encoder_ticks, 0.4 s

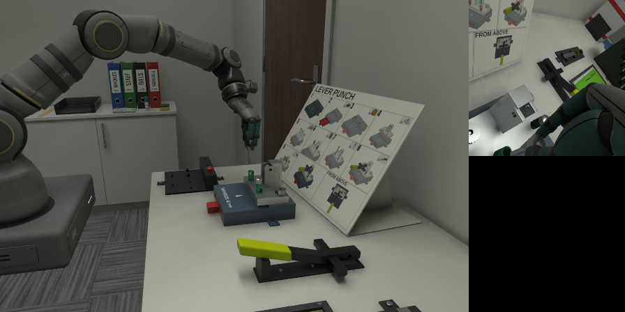R joints -21 45 8 65 138 -83 -68, 561 120 148, 0 0 -100, 25 -97 0, 4, tips 13 28 104, 13 51 105, 6 37 53. Torso joints 501. Base. Camera 365 -678 385, 18 93 -31, 98 -20 -1
1814,2554,2141,2786,3617,1105,1278,4,13,28,104,13,51,105,6,37,53,501,0,0,2048

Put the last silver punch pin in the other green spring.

1818,2564,2137,2797,3614,1122,1289,0,14,36,102,15,42,103,6,37,52,501,0,0,2048
